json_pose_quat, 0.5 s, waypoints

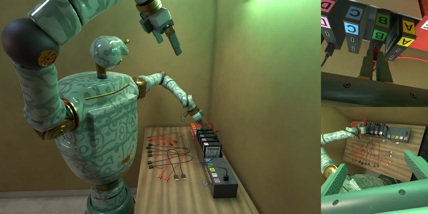R 367 21 690, 11 62 -78, 80 -52 -29, 110. L 386 489 184, 48 26 -84, -49 87 -2, 8. Base. Camera 645 -542 700, -46 82 -34, 88 48 -2
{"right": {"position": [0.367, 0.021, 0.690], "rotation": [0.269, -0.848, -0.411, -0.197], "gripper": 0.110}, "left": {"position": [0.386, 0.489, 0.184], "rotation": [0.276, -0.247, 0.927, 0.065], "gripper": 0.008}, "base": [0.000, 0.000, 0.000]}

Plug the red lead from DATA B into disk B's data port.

{"left": {"position": [0.387, 0.489, 0.164], "rotation": [0.277, -0.246, 0.927, 0.066], "gripper": 0.000}}
